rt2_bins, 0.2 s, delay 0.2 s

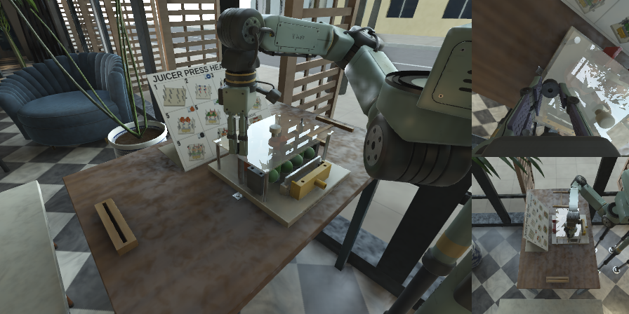R 534 86 143, 0 0 -100, 51 -86 1, 30. Base. Camera 171 417 422, 64 -55 -54, -66 -75 -1

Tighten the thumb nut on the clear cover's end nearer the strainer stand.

0 128 128 128 128 128 46 212 128 128 128
